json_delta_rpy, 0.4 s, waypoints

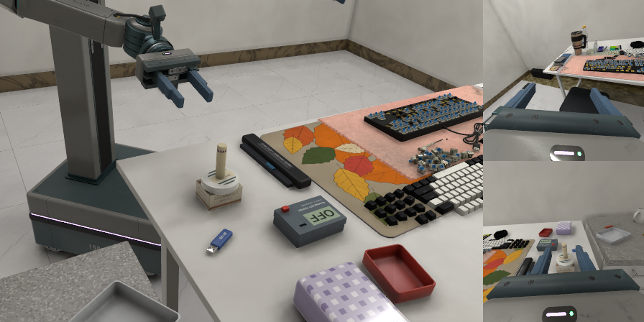R 470 -589 911, 74 -64 -21, -65 -76 0, 48. L 696 246 974, 93 -23 -29, -32 -90 -29, 110. Camera 706 -1292 1241, -16 84 -52, 97 24 8

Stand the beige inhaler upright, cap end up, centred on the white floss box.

{"right": {"position": {"x": -2.6, "y": 2.2, "z": 4.7}, "rotation": {"roll": -0.2, "pitch": -0.1, "yaw": 0.0}}, "left": {"position": {"x": -0.1, "y": -0.2, "z": 0.0}, "rotation": {"roll": -0.1, "pitch": 0.0, "yaw": 0.0}}}
